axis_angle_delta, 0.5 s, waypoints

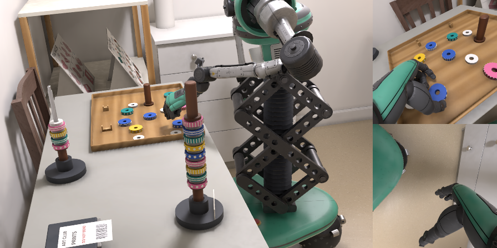R 7 -357 518, -69 16 -70, 60 -42 -69, 96, tips 15 -12 123, 21 106 124, 4 106 125, -13 107 122, -28 104 102. L 354 232 800, 0 -36 -93, -100 0 0, 36, tips 15 -12 124, 15 -82 125, 6 -43 74, -10 -41 66, -22 -39 59. Base. Camera 243 1763 1460, 5 -91 -41, -100 -2 -7

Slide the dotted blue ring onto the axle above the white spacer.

right position: 0.0 0.0 0.0; thumb: 0.0 0.0 0.0; index: 0.0 0.0 0.0; ring: 0.0 0.0 0.0
left position: -0.1 0.6 -2.2; rotation: 0.68 0.12 -0.72 0.8; gripper: 2.9; thumb: 0.0 -0.5 0.0; index: 0.0 0.6 0.0; middle: 0.0 0.0 0.0; ring: 0.0 0.0 0.0; little: 0.0 0.0 0.0
base: 0.0 0.0 0.0
